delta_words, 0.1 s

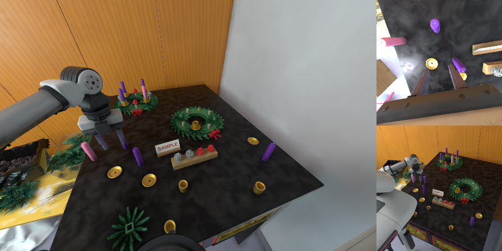R -268 336 326, -1 100 0, 90 0 44, 46. Base. Head -18 38. Camera 472, 0 62 79, 100 0 0

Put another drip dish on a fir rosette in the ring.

R left 11 down 30 near 16 open 23 B500500500
